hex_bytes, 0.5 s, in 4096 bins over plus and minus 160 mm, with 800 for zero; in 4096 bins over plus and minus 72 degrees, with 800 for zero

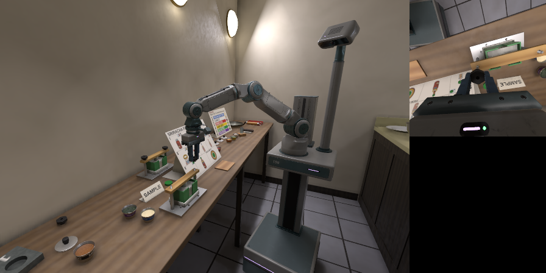R -54 340 841, 0 100 0, -62 0 -79, 30. Base. Camera 516, 0 27 96, 100 1 0

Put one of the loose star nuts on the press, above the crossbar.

7E67EF956800800800D80800800800
